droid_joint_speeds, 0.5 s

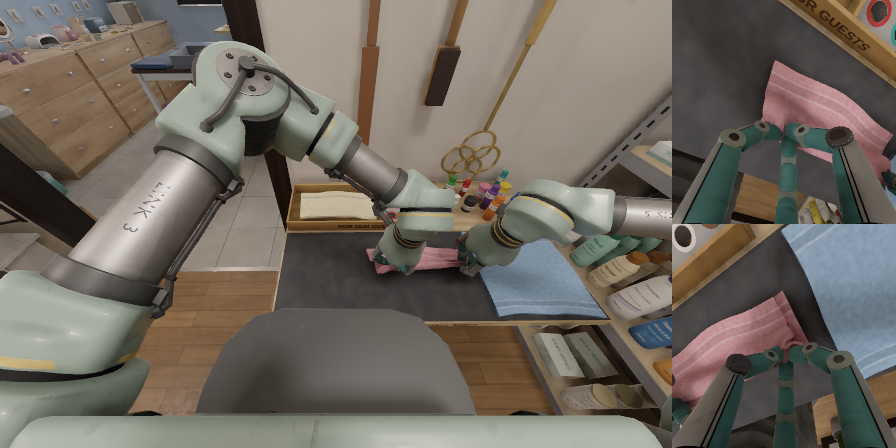R joints 111 68 -123 134 -130 82 15, 397 -319 68, 22 0 -97, -84 -50 -20, 5, tips 0 -7 147, 10 7 142, -9 8 147. L joints 110 -13 -115 101 -110 74 62, 397 -138 69, 23 0 -97, 84 -50 20, 2, tips 0 10 143, 7 -6 143, -7 3 140. Torso joints 269. Base. Head 0 49. Camera 103 -3 541, 66 0 -75, 0 -100 0

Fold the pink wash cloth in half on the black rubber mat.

[-0.07, 0.01, -0.02, 0.02, -0.04, -0.03, 0.03, 0.80, 0.000, 0.000, 0.000, 0.000, 0.000, 0.000, 0.000, 0.000, 0.000, -0.06, -0.02, -0.02, 0.01, -0.02, -0.02, 0.05, 0.87, 0.000, 0.000, 0.000, 0.000, 0.000, 0.000, 0.000, 0.000, 0.000, 0.000, 0.000, 0.000, 0.000, 0.00, 0.00]
